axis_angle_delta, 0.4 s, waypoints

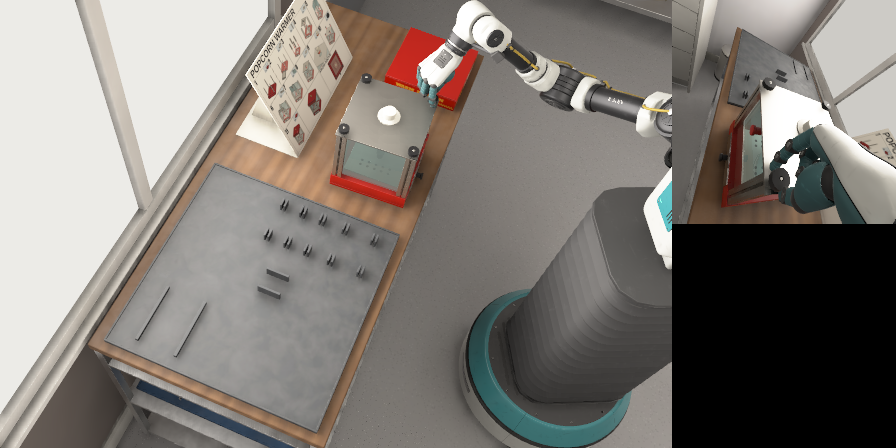R 520 -419 237, 0 0 -100, 79 61 0, 3, tips 2 33 124, 28 58 126, 7 45 69, -10 41 62, -22 41 56. Base. Camera 940 754 1583, -10 -51 -86, -100 5 8

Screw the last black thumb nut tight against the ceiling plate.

position: 0.0 0.0 0.0; rotation: 0.49 -0.86 -0.12 0.4; gripper: 0.0; thumb: 1.3 0.5 -0.2; index: -0.9 -0.5 -0.3; middle: 0.0 0.0 -0.1; ring: 0.0 0.0 0.0; little: 0.0 0.0 0.0
base: 0.0 0.0 0.0
